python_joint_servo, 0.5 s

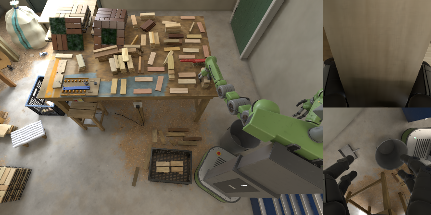R joints -6 6 69 41 111 158 -63, 559 -148 885, 0 0 -100, -100 0 0, 90, tips 18 -53 147, 18 53 147, -18 53 147, -18 -53 147. L joints 45 52 4 37 143 113 43, 505 622 767, 0 0 -100, -58 81 0, 45, tips 19 31 146, 18 -31 146, -18 -31 146, -18 30 146. Torso joints 623. Base. Camera -530 438 2091, 38 24 -89, 55 -83 2
right.servo_j([-0.100, 0.110, 1.205, 0.716, 1.943, 2.759, -1.100])
right.gripper.move(0.090)
right.move_thumb(0.018, -0.053, 0.147)
right.move_index(0.018, 0.053, 0.147)
right.move_middle(-0.018, 0.053, 0.147)
right.move_ring(-0.018, -0.053, 0.147)
left.servo_j([0.787, 0.911, 0.064, 0.646, 2.492, 1.979, 0.753])
left.gripper.move(0.045)
left.move_thumb(0.019, 0.031, 0.146)
left.move_index(0.018, -0.031, 0.146)
left.move_middle(-0.018, -0.031, 0.146)
left.move_ring(-0.018, 0.030, 0.146)
torso.move(0.623)
base.move(0.000, 0.000, 0.000)

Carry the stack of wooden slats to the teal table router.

right.servo_j([-0.099, 0.108, 1.207, 0.717, 1.943, 2.759, -1.101])
left.servo_j([0.786, 0.891, 0.090, 0.666, 2.472, 2.018, 0.734])
left.gripper.move(0.029)
left.move_thumb(0.019, 0.012, 0.141)
left.move_index(0.018, -0.008, 0.139)
left.move_middle(-0.018, -0.007, 0.140)
left.move_ring(-0.018, 0.007, 0.140)
